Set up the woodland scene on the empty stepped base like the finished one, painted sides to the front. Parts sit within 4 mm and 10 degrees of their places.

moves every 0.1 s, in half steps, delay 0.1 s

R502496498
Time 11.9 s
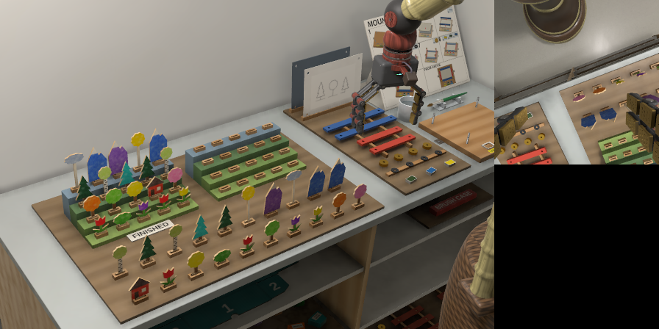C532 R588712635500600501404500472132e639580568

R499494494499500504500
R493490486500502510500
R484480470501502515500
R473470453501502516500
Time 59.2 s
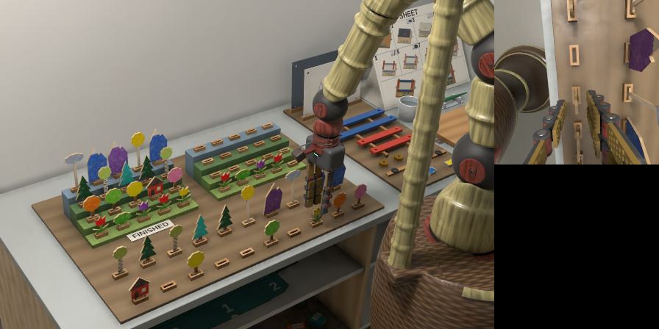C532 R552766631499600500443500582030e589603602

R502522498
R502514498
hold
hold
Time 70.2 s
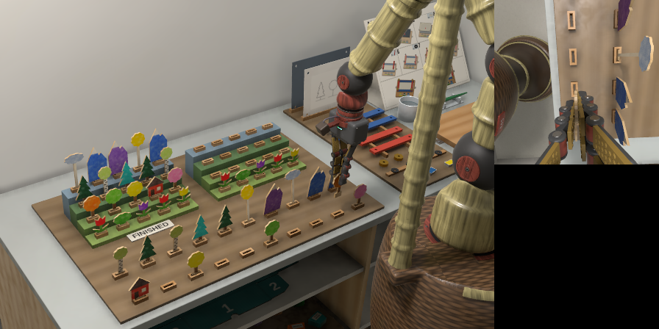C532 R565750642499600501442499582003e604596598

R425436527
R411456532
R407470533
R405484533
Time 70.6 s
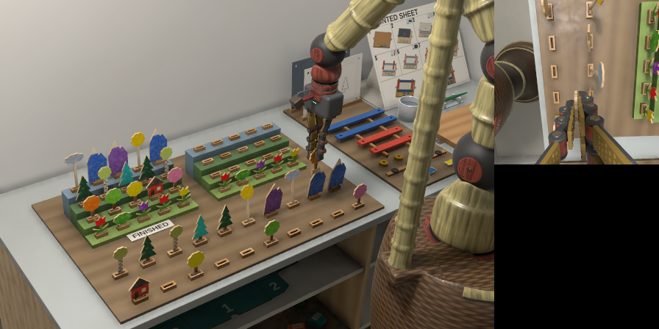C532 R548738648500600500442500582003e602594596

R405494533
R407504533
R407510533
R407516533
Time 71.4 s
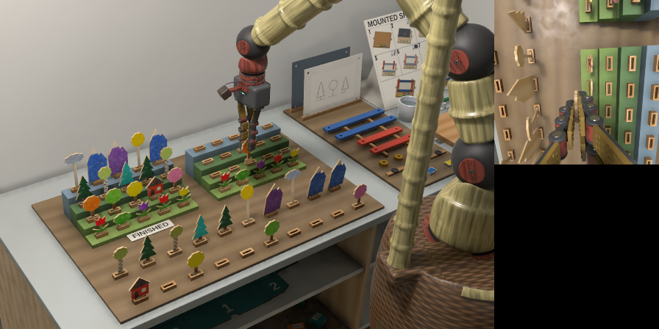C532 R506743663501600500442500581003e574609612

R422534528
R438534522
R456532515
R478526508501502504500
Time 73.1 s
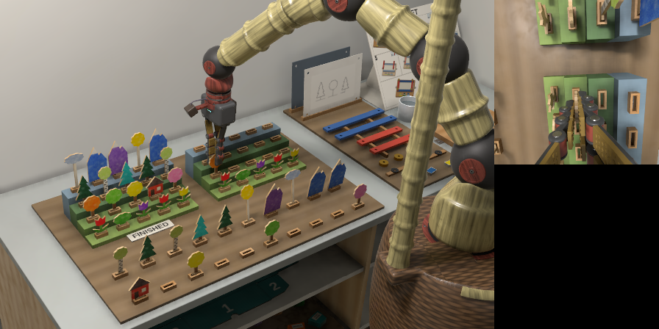C532 R488759670499600500443499582003e557627621

R502498498500508500500
hold
hold
R502498498500502500514
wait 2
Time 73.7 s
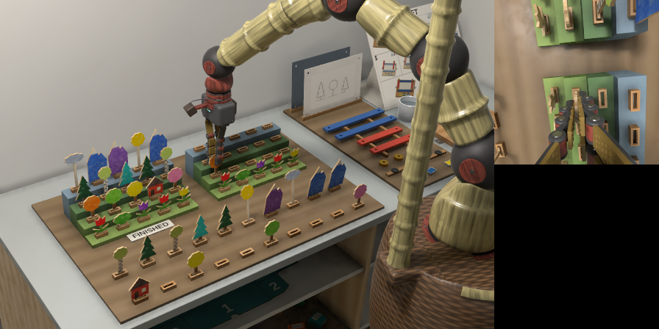C532 R488759670499600500447500585003e557627621

hold
hold
hold
hold
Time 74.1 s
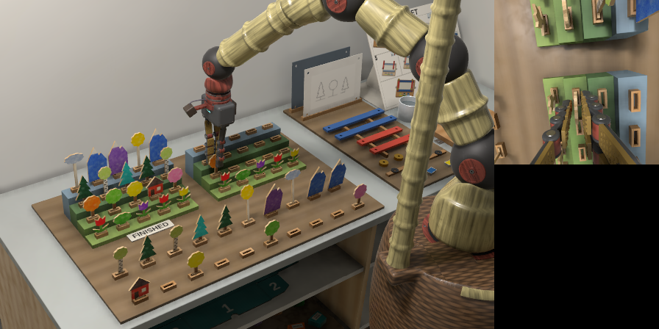C532 R488760670500600500447500585018e557627621

hold
R502492498500500502510
R502482498
R502468498500498500500
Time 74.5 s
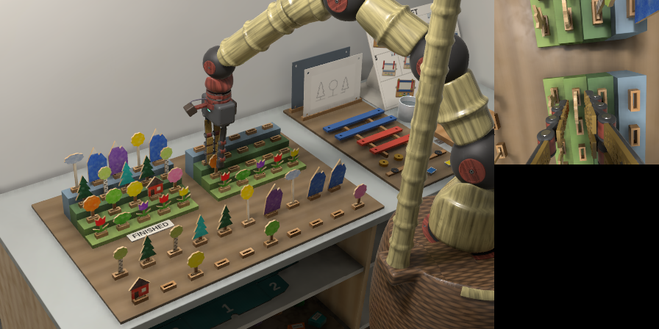C532 R488759670499600500447500585027e557627621

R502442498
R503418497
R508402490
R515404479500498500500
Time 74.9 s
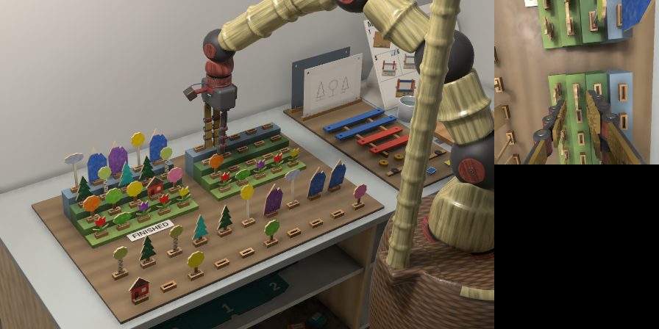C532 R488746670499600500447499585030e561621618

R525422460
R537446440
R547474422500498498500
R554492411
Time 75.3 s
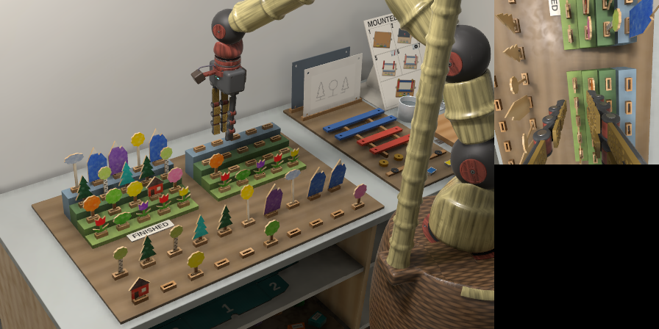C532 R494732660498600501446499584030e569610610

R557510406
R556522408498498500500
R556532410
R553538413
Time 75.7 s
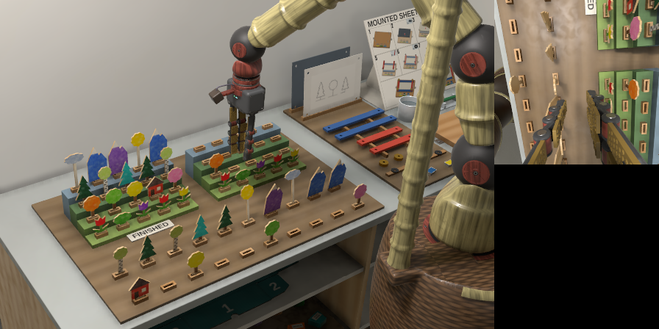C532 R505735640499600501444498583030e578602600

R553544415498498500500
R552548419
R549552423
R544554428
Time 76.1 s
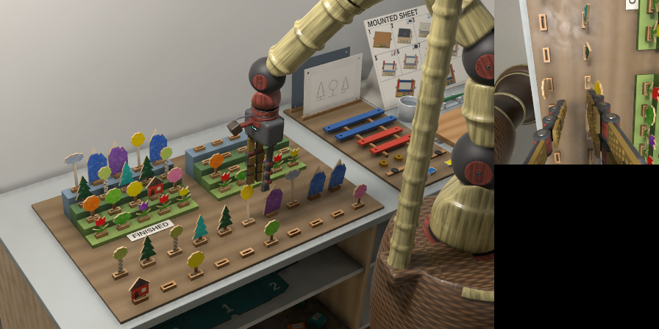C532 R516746622499600501444499583030e582600592

R537552442500498500500
R527544459
R518530475498498500500
R511518486
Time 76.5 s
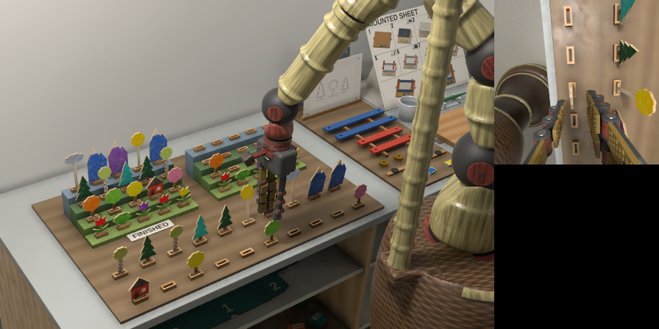C532 R523757611499600501443499582030e580602589

R505508495
hold
hold
hold
R502506498
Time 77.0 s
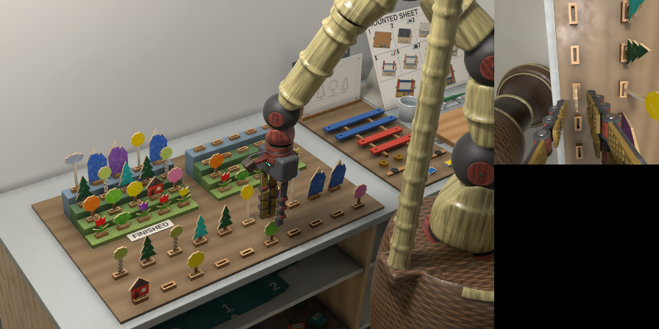C532 R523759610499600500442500582030e579604589

R500518498
R500528498
R502532498
R502524498
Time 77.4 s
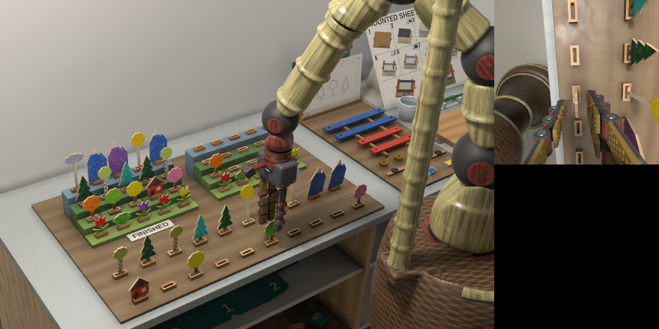C532 R523764610499600500442500582030e576606590

R502514498
hold
hold
hold
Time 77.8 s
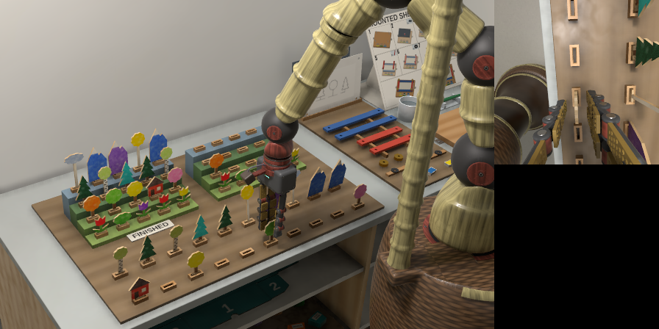C532 R523768610499600500442500582030e573608591

R502498498500500500470
hold
hold
hold
hold
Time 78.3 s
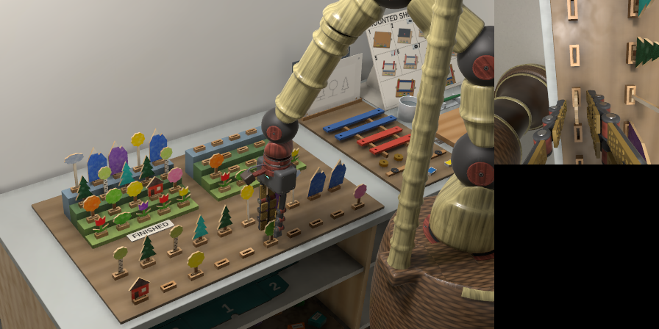C532 R523768610499600500442500582030e573608591

hold
hold
R502496498
hold
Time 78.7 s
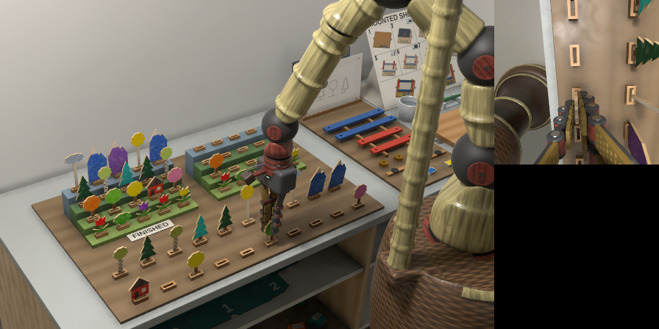C532 R523768609499600500442500582004e573608591

hold
R502490498
R502478498
R502458500
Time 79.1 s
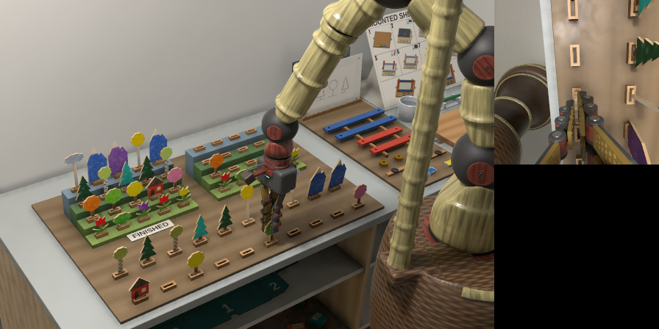C532 R523767609499600500442500582003e573608591

R502434500
R498416508
R493406523
R485408544
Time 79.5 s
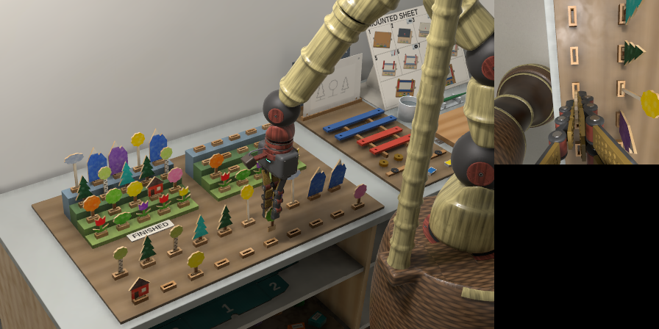C532 R523755610499600500442499582003e582601588

R478418563
R476436577
R471454586
R468476593
